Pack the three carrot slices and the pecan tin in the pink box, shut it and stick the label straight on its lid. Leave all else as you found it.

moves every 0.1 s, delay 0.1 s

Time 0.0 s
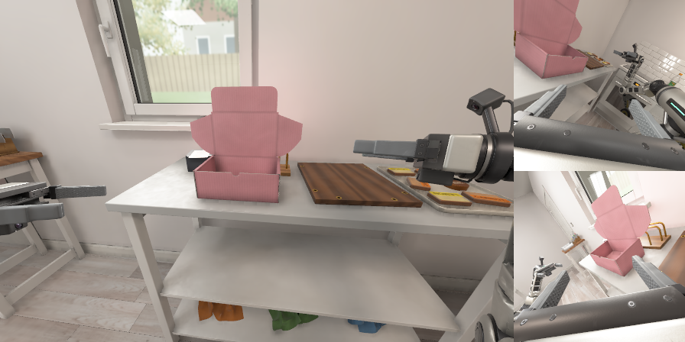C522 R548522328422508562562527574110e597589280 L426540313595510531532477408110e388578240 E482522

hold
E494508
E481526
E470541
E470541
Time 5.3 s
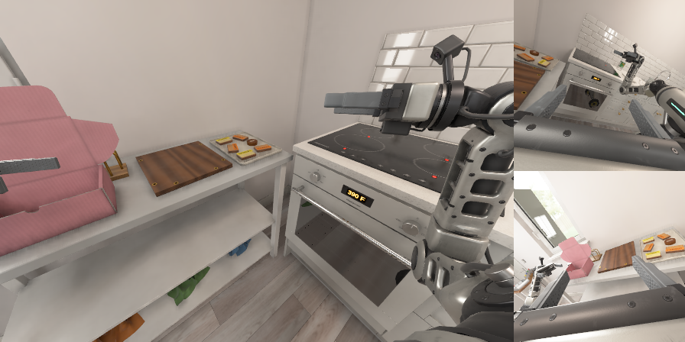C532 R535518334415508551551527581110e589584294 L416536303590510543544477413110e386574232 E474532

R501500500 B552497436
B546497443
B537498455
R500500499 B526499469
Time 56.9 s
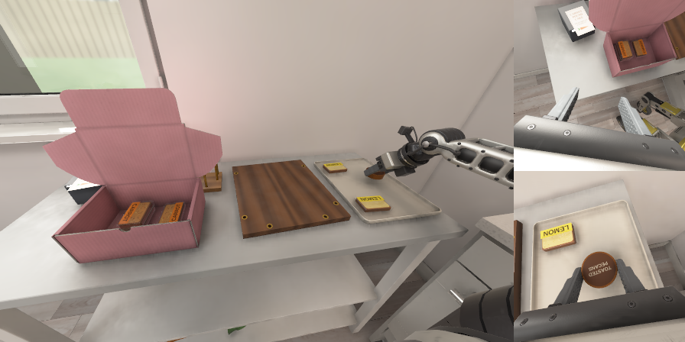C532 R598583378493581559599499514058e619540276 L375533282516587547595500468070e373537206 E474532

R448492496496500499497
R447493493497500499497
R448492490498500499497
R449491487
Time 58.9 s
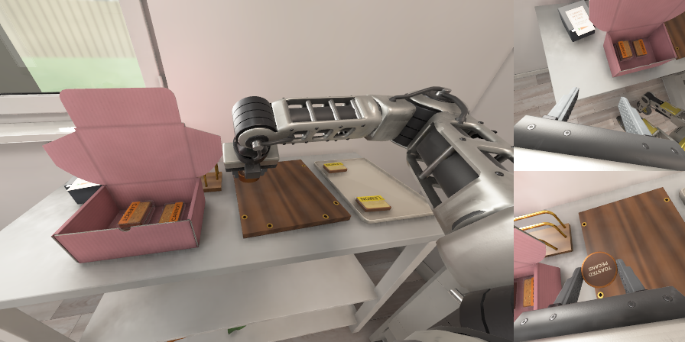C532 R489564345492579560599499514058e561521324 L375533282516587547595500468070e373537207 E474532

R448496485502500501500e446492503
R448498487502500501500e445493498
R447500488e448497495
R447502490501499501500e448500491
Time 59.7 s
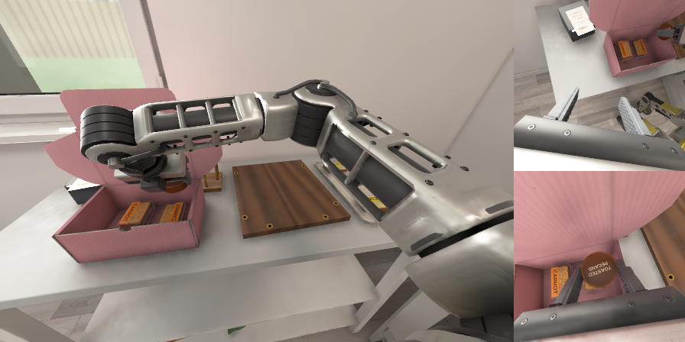C532 R444565335491577563599500514058e517520318 L375533282516587547595500468070e373538207 E474532

R487502499
R495501500
hold
hold
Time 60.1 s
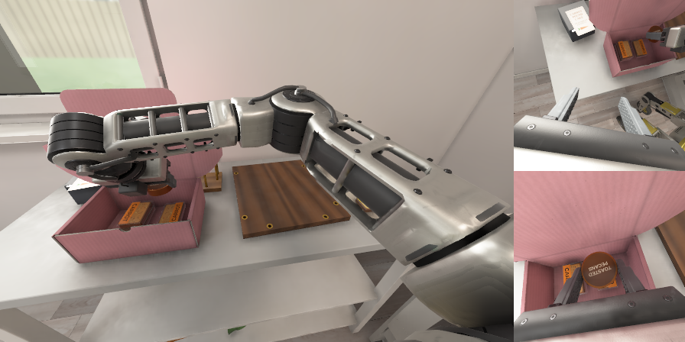C532 R439566335490577563599500515058e514521317 L375533282516587547595500468070e373538207 E474532

R500506501500500500497
R500514503500500500497
R500524505500500500497
R499531507500500500497
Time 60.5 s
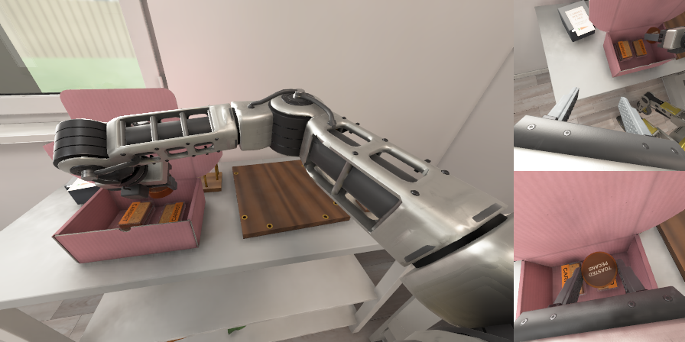C532 R439572336490577563599500515058e514524317 L375533282516587547595500468070e373538207 E474532

R499533507500500500497
R499530505500500500497
R499524503
R500517502
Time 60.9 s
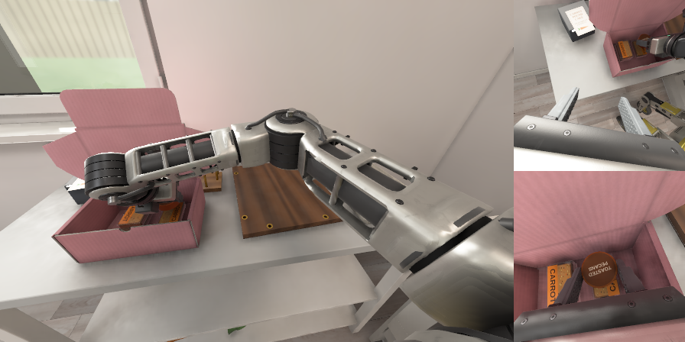C532 R438584338491577563599500515058e513531318 L375533282516587547595500468070e373538206 E474532

R500511501
R500507501500500500514
hold
R500501500
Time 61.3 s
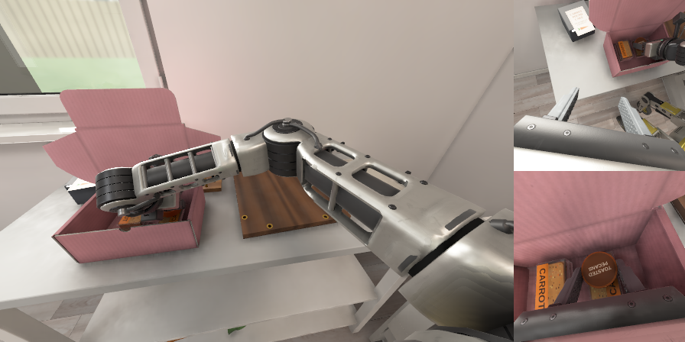C532 R438588339491577563599500515072e513533318 L375533282516587547595500468070e373538206 E474532

hold
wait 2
R500495500
R500489499
R502478498
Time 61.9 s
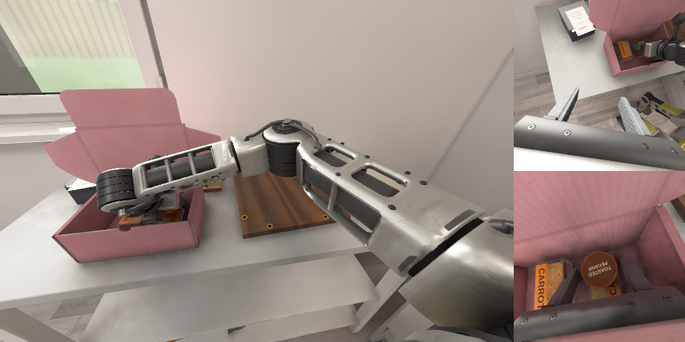C532 R438586339490577563599500515072e513532318 L375533282516587547595500468070e373538206 E474532

R504468496
R507460491499498500500
R510455487499495499500
R515455482498489498500
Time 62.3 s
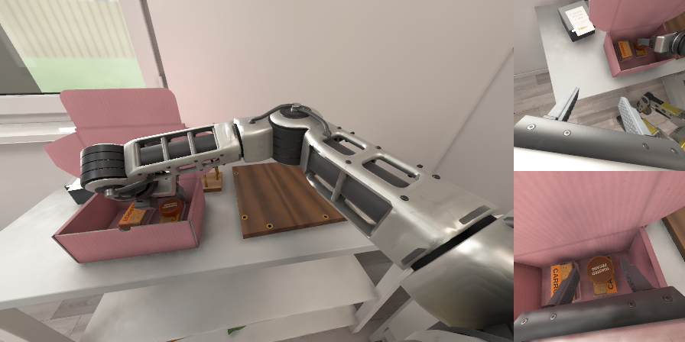C532 R441569335488578562598500519072e517523319 L375533282516587547595500468070e373538206 E474532

R520458478497484498500
R523461476496480498500e536478506
R525463473495477497500
R526463471495475497500
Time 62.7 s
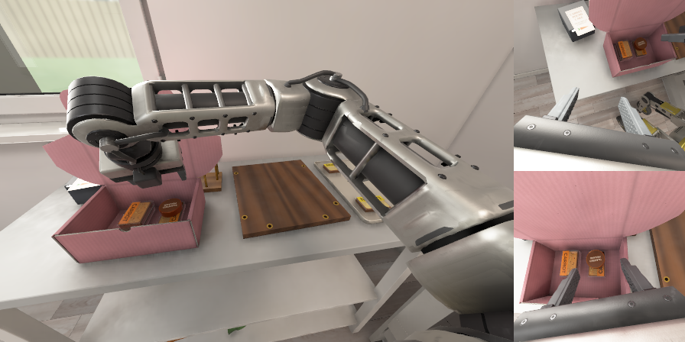C532 R449553326476581554591499542072e532514321 L375533282516587547595500468070e373538207 E474532

R526464471495475497500
R525467473496477497500
R522472476496479497497
R516480482496484498500
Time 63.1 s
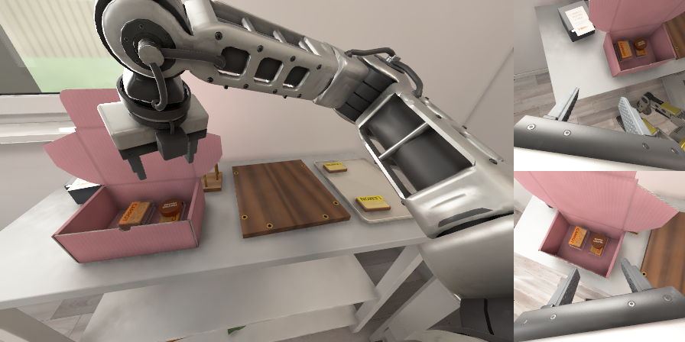C532 R461538313463585537569499572072e546510322 L375533282516587547595500468070e373538207 E474532

R510488489497490499500
R504494495
hold
R500500500500500500500
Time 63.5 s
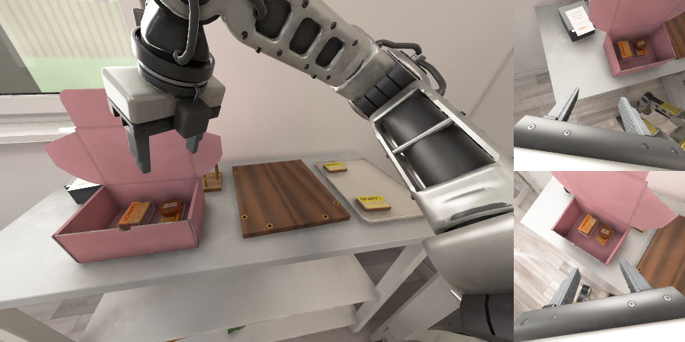C532 R465533309460587530560500580069e548509321 L375533282516587547595500468070e373538207 E474532

hold
hold
hold
B501500495
B502500481
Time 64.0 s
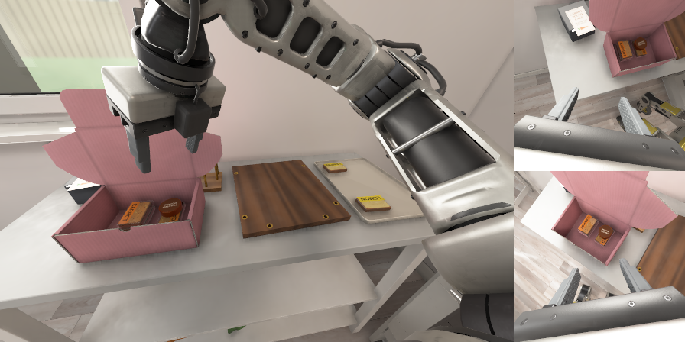C532 R465533309460587530560500580069e548510322 L375533282516587547595500468070e373538207 E474532

R500500501 B504500463
R501500501 L501500502 B506500451
B506500450
B505500460
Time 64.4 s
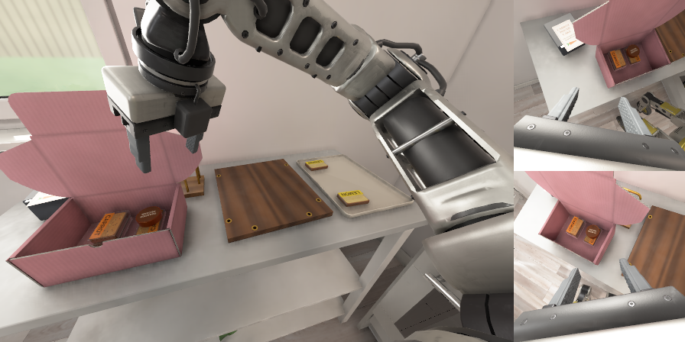C532 R465533309460587530560500580069e549510321 L375533282516587547595500468070e373537207 E474532

B503500478
hold
R499500499 L499500498
hold
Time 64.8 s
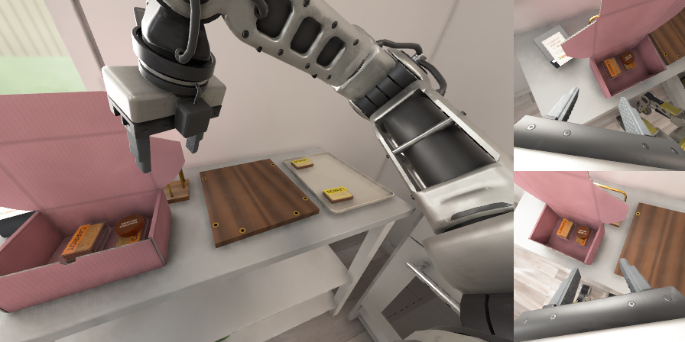C532 R465533309460587530559500580069e549510322 L375533282516587547595500468070e373537207 E474532

hold
hold
E503500
E520497
E550493
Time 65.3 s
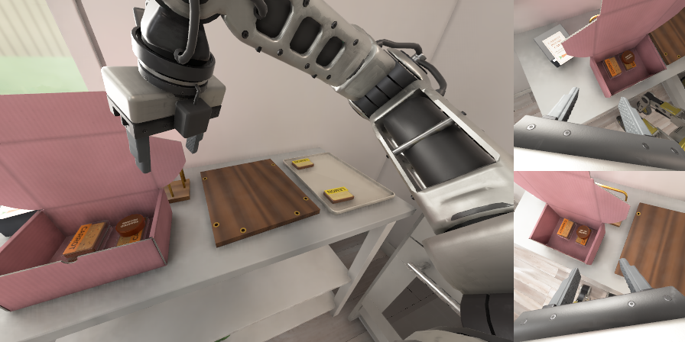C532 R465533309460587530560500580069e549510321 L375533283516587547595500468070e373538208 E475532

E584489
E611486
E624484
E621484
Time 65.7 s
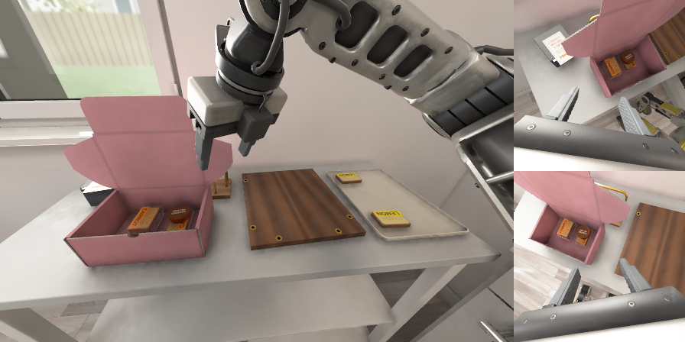C529 R498534316473587542585500553069e580511296 L404534323532587538577500436070e375539254 E496529

E602487
E569491
hold
hold
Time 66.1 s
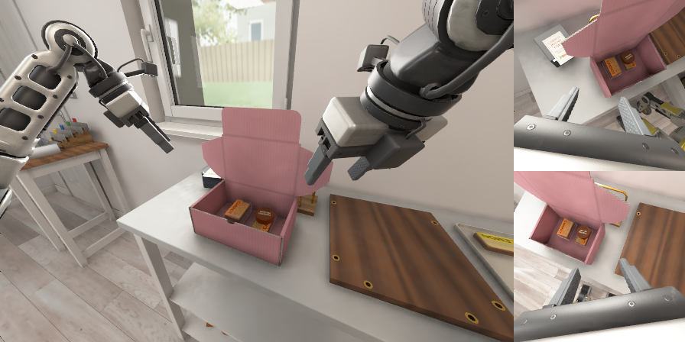C526 R535536308494587550599500513069e602512256 L453536354545587521543500410070e398540303 E520526

hold
hold
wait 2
R500500501 L500500501
R503500505 L502500505
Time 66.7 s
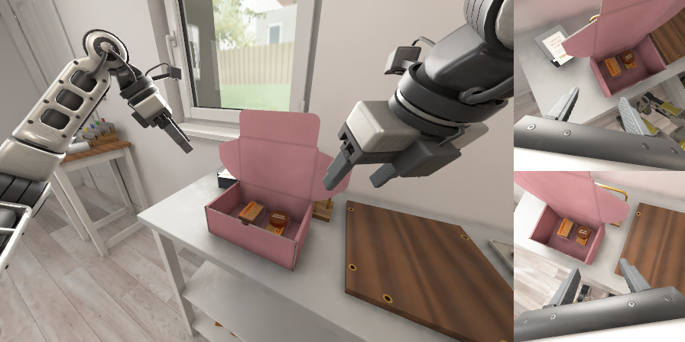C526 R537536307494587550599500511069e603512254 L456536355545587520541500409070e400540305 E521526

R506501512e501502500 L505501511e506496505
R512501522499500500500e500505503 L508501521500499501500e510490508
R516501531499500500503 L511501529e518488514
R520502539499500500500 L515501537499498501500e527490518
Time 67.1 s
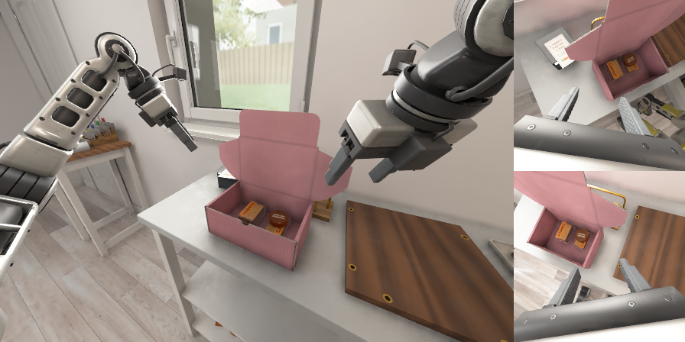C526 R541536314494587549599500511070e603514256 L458536362545587520542500409070e405537309 E521526

R522502542499500500500 L517502542
R521502540499500500500 L516502539500498502500
R518500534499500500500 L513501533
R512500524 L509500524
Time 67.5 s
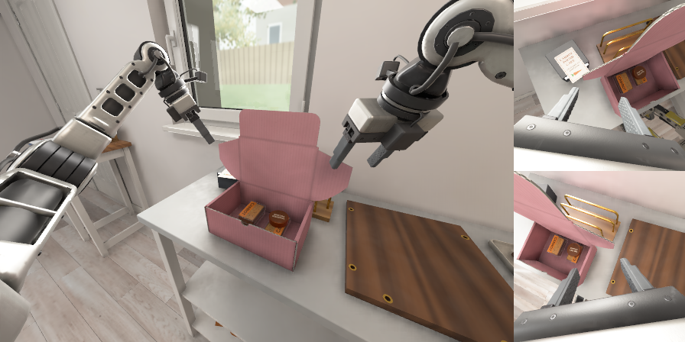C526 R550537332494588547599501511072e599517260 L465537378542588520544499410070e419532316 E521526

R508500516500500499500 L505500515
R504500508 L502500507
hold
hold
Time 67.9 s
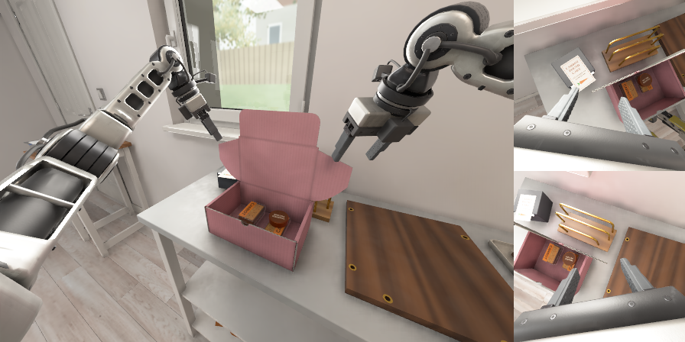C526 R553537338495589546599500511072e598517261 L467537384542588521544500410070e423530318 E521526

R499504502 L502505501500499500500
R499510505500499500497 L505511502
R498517508 L508517503500500501500
R496521508499500500500 L508521502499500502477
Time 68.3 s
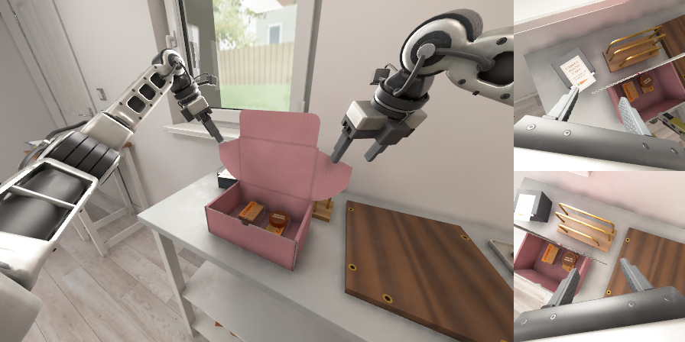C526 R553540339495589546599500512072e598519262 L469540385542588521545500411070e423532318 E521526

R493518502495500500500 L505518495497499505500
R489511494491500499500 L500512487496499508460
R485506487487500498500 L498505480495500511480
R481502484485500498460 L498502476493500513481
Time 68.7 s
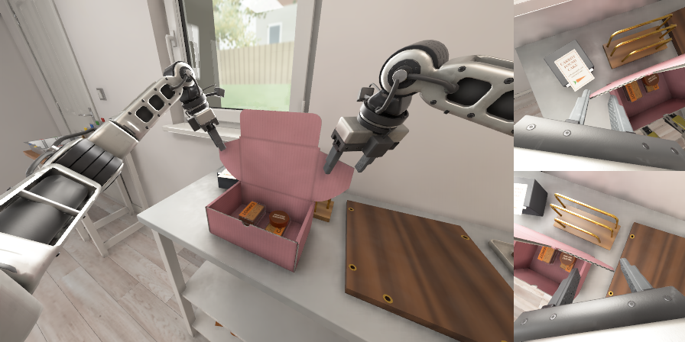C526 R549547339495593537599500512069e593519266 L470547381533593517546500411027e423534318 E521526

R479500486485501498460 L502500475493499513500e503489500
R478500489487503499461 L504500476494497512494e501486499
R479501493492509499500 L505500479496492507495e497489498
R482501496497514499500 L505500484498485503500e493493496
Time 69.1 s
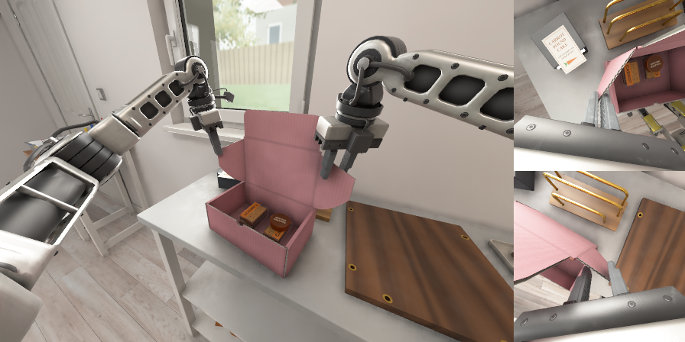C526 R540547333498598517600500508012e582516271 L471547371515598509548501412003e423529317 E521526

R487502497500519499500 L504502487500481500500e488493494
R487503498502520499500 L506503488502479498500e486492493
R486503499503520499500 L506503489502479498500e486493492
R486504500503519499500 L506503491502480497500
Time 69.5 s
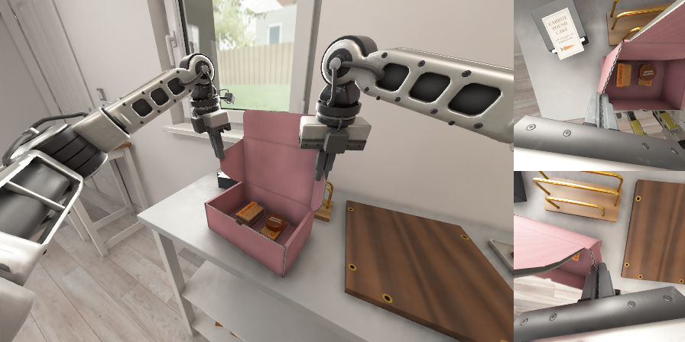C526 R534547332505598519598499480002e578514273 L474547364512598514571501429003e417526315 E521526

R489504500503515500500 L505503493502484498500
R493504500502510500500 L503502496501490499500
R496503501 L501501498500495499500
L500500500
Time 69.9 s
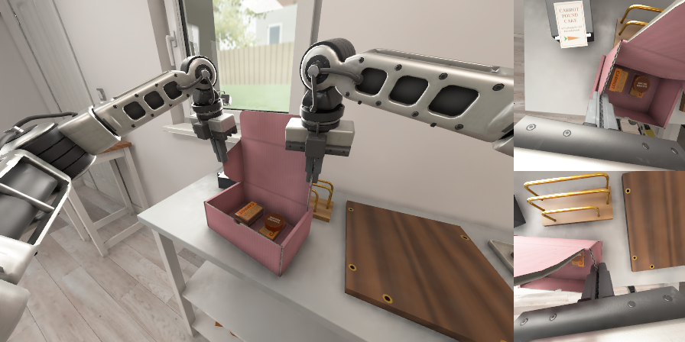C526 R530548332511597521592499461002e575513273 L476549361512597519584501445002e415527314 E521526

hold
hold
R498503501501503501500 L499501498502498499500
R496504502503507500500 L498503496504497498500
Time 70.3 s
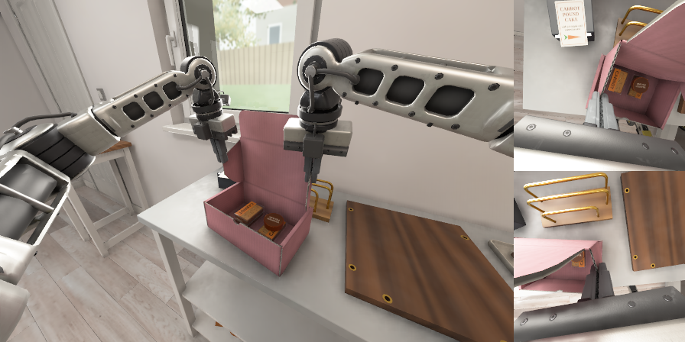C526 R529548332511597522591499459002e574513273 L475549361512597520584500446002e415527314 E521526

R495506504506512500500 L496506493505495497500
R495507505509515499500 L496508489507493495500
R496509504511512498500 L496511486509491494500
R497510503513506497500 L496513485510490493500
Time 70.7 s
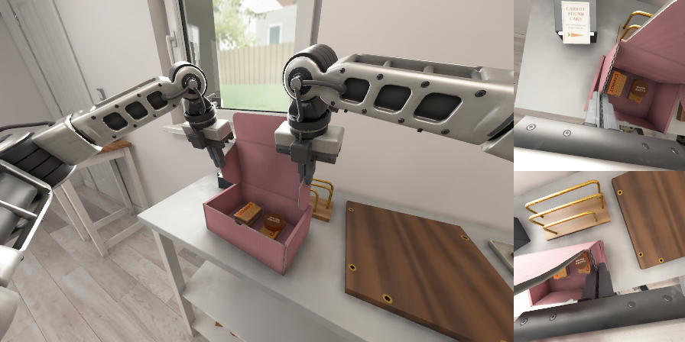C526 R527550333519593531582502443002e573512274 L474552356517593532589500454002e406530309 E521526

R499512500514501495500 L496515485512492492500
R499514497515498493500 L495518486514494492500
R498516494515496492500 L494520489515497492500
R497516491515496491500 L494520492515501493500
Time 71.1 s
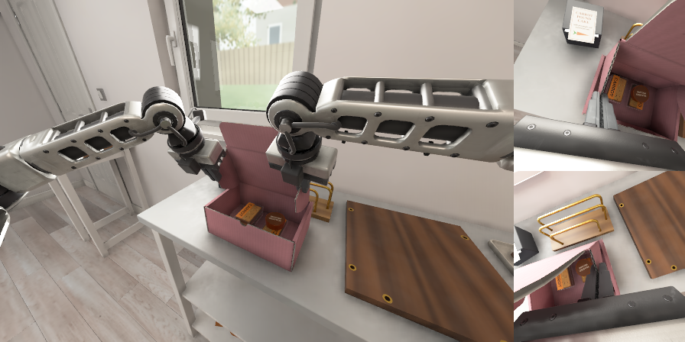C526 R526555331529581552584505445002e575512272 L472559350525581553592497462002e393536298 E521526

R498513492511497493500 L495516495512502495500
R499509495507498496500 L497510497508502497500
R499505498503499499500 L498505498
hold
